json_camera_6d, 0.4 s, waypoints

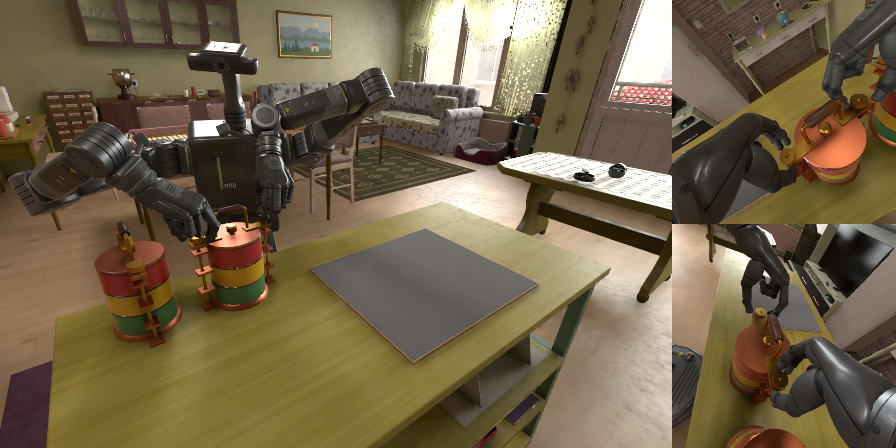R -287 24 694, -2 79 61, 100 -1 5, 34, tips 15 22 124, 24 71 126, 7 71 125, -10 41 66, -22 39 60. L -168 -21 790, -20 92 33, -49 -38 78, 34, tips 15 -22 124, 23 -72 125, 7 -71 125, -10 -40 66, -22 -39 60. Base. Camera 508, 1 -90 -43
{"right": {"position": [-0.287, 0.024, 0.694], "rotation": [-0.044, -0.609, 0.792, 0.999, -0.010, 0.048], "gripper": 0.034, "thumb": [0.015, 0.022, 0.124], "index": [0.024, 0.071, 0.126], "middle": [0.007, 0.071, 0.125], "ring": [-0.010, 0.041, 0.066], "little": [-0.022, 0.039, 0.060]}, "left": {"position": [-0.168, -0.021, 0.790], "rotation": [-0.850, 0.008, -0.527, -0.489, -0.383, 0.783], "gripper": 0.034, "thumb": [0.015, -0.022, 0.124], "index": [0.023, -0.072, 0.125], "middle": [0.007, -0.071, 0.125], "ring": [-0.010, -0.040, 0.066], "little": [-0.022, -0.039, 0.060]}, "base": [0.000, 0.000, 0.000]}

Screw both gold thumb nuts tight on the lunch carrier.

{"right": {"position": [-0.288, 0.024, 0.694], "rotation": [-0.034, -0.610, 0.792, 0.999, -0.006, 0.039], "gripper": 0.027, "thumb": [0.015, 0.027, 0.124], "index": [0.024, 0.065, 0.125], "middle": [0.007, 0.066, 0.125], "ring": [-0.010, 0.041, 0.066], "little": [-0.021, 0.039, 0.060]}, "left": {"position": [-0.168, -0.020, 0.790], "rotation": [-0.850, 0.008, -0.527, -0.489, -0.383, 0.783], "gripper": 0.027, "thumb": [0.015, -0.028, 0.124], "index": [0.023, -0.068, 0.125], "middle": [0.007, -0.066, 0.125], "ring": [-0.010, -0.040, 0.066], "little": [-0.021, -0.039, 0.060]}, "base": [0.000, 0.000, 0.000]}
